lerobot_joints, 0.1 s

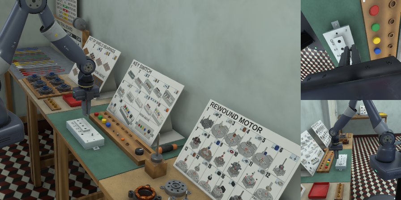R joints 23 36 101 0 42 82, 426 -157 87, 0 -1 -100, 97 -26 1, 8. Torso joints 512. Base. Camera -453 -1259 747, 71 59 -38, 66 -75 8
{"j1.pos": 23.1, "j2.pos": 36.2, "j3.pos": 101.2, "j4.pos": -0.3, "j5.pos": 42.2, "j6.pos": 82.3, "grip.pos": 7, "t1.pos": 511.5, "forward.pos": 0.0, "left.pos": 0.0, "turn_left.pos": 0.0}

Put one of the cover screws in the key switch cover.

{"j1.pos": 19.0, "j2.pos": 34.1, "j3.pos": 106.4, "j4.pos": 0.0, "j5.pos": 39.3, "j6.pos": 86.2, "grip.pos": 5, "t1.pos": 511.5, "forward.pos": -0.2, "left.pos": -0.2, "turn_left.pos": 0.0}
